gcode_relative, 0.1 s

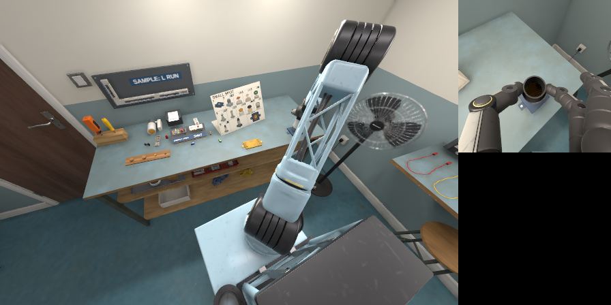R 570 -676 163, 42 -52 -74, -78 -63 0, 39, tips 0 -33 176, 30 96 176, 0 30 178, -30 95 176. Base. Camera 8 170 858, 55 -27 -79, -43 -90 0

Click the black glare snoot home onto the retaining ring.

G91 G1 X0.0 Y0.0 Z0.0 A0.0 B0.0 C0.0 S24.1
